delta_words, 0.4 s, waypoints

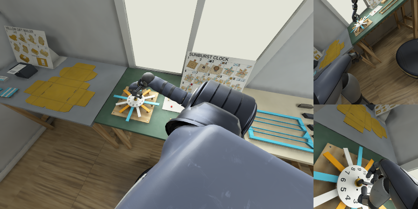R -140 621 503, 0 100 1, -84 0 54, 13, tips 18 27 106, 17 66 108, 6 44 74, -10 40 66, -21 39 60. L -424 468 -256, 0 100 0, -27 0 -96, 96, tips 15 29 113, 21 -122 113, 4 -123 115, -12 -123 111, -29 -118 91. Base. Head -54 55. Camera 700, 0 82 57, 100 0 0

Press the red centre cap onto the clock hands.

R right 157 up 1 near 24 tipaway 0t500500500i500500500m500500500r500500500l500500500 L right 1t500500500i500499499m500500500r500500500l500498499 B500500500 E500500
